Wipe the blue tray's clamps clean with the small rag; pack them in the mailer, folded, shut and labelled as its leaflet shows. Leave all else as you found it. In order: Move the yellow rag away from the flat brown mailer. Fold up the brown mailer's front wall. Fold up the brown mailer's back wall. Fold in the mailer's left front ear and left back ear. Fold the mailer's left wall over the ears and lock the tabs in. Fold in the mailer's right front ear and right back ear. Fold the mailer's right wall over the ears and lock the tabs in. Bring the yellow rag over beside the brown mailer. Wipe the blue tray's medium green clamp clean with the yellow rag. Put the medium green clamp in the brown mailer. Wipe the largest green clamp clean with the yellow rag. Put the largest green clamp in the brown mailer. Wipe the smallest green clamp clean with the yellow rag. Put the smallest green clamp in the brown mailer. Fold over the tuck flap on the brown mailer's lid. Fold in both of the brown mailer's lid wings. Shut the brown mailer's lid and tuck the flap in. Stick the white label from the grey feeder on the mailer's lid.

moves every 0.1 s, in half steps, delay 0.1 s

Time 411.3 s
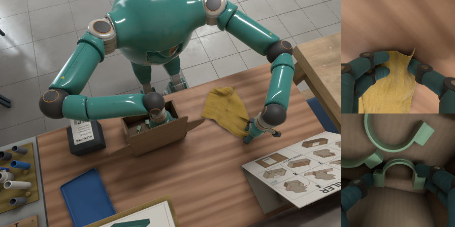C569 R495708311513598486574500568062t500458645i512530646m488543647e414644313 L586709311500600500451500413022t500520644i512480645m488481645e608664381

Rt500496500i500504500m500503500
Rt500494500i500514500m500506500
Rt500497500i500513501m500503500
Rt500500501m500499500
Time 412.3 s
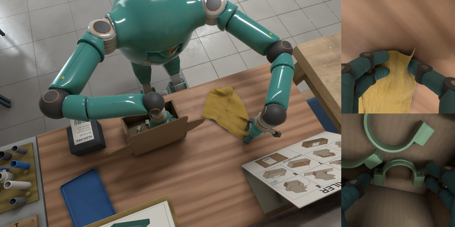C569 R495708311513598486574499568075t500453645i512545647m488546647e414644313 L586709311500600500451500413022t500520644i512480645m488481645e608664381

R500444504e497466508 L503498496
R496438506500502500500 L504486498
R496436506 L502476499
R497436508 L500470500t500502500i500498500m500497500
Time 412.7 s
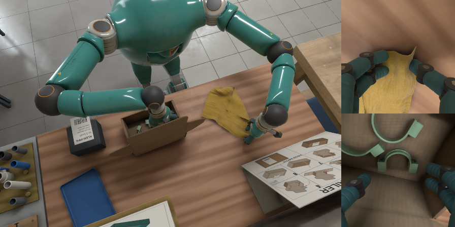C569 R495697312513598486574500567075t500453645i512545647m488546647e413638315 L586708311500600500451500413026t500522645i512479646m488480647e608663381

R497434508 L500470500t500502501
R495436509 L498468501m500498500
R486440516500492500500 L489458510e504468503
R471446523498486501500e475476517 L477446522e506454508
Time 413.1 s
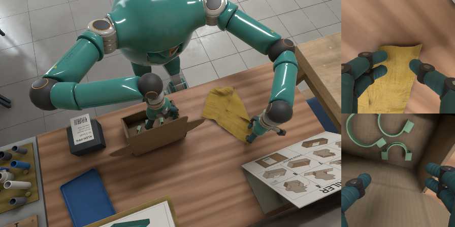C569 R494683314513598486574500567075t500453645i512545647m488546647e413632317 L586701311500600500451500413030t500524646i512477646m488477647e608660381

R459458529499480503500e461478521 L467434534e505444515
R452470534501474502500 L459428540e506436517
R449478536502472499500 L455430544
R449476536500472500500 L455428544e501438520
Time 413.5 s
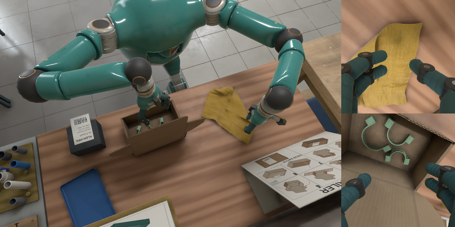C569 R486673320514598488563500577075t500454645i512545647m488546647e405628321 L579687318500600500451500413030t500524646i512477646m488477647e610648384

R449478536501472502500 L458430545e498438519
R451476533500472500500 L460430542e492438515
R459480526500478500500 L467444534e491454509
R472488520501486502500 L476460525e493466508
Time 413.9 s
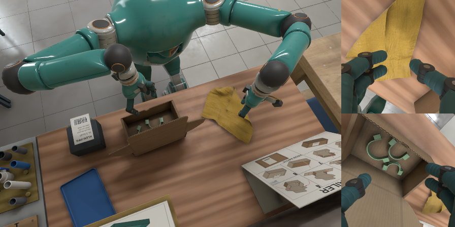C569 R474667329518598491544500590075t500453645i512545647m488546647e391628329 L569670329500600499451499413030t500524646i512477646m488477647e609633388

R487494511501492502500 L488480512
R496498502
hold
hold
